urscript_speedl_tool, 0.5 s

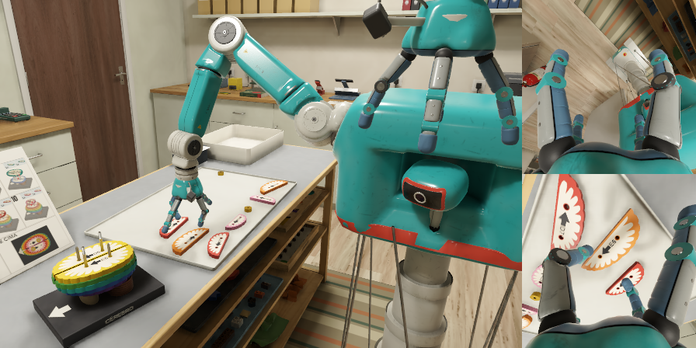R -195 476 925, -2 100 1, -88 -2 47, 61, tips 0 -37 123, 96 0 108, 0 38 123, -97 0 108. L 190 92 405, 0 100 0, -89 0 45, 126, tips 0 73 123, 73 0 123, 0 -73 123, -73 0 123. Base. Camera 550, 0 35 94, 100 -1 0

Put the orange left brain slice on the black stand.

speedl(in_tool([0.007, 0.005, 0.073, 0.00, 0.00, -0.14]), a=5) # right
rq_move(131) # right
set_thumb([0.000, 0.000, 0.000]) # right
set_index([0.000, 0.000, 0.000]) # right
set_middle([0.000, 0.000, 0.000]) # right
set_ring([0.000, 0.000, 0.000]) # right
speedl(in_tool([0.000, 0.000, 0.000, 0.00, 0.00, 0.00]), a=5) # left
rq_move(0) # left
set_thumb([0.000, 0.000, 0.000]) # left
set_index([0.000, 0.000, 0.000]) # left
set_middle([0.000, 0.000, 0.000]) # left
set_ring([0.000, 0.000, 0.000]) # left
set_base([0.000, 0.000, 0.000])
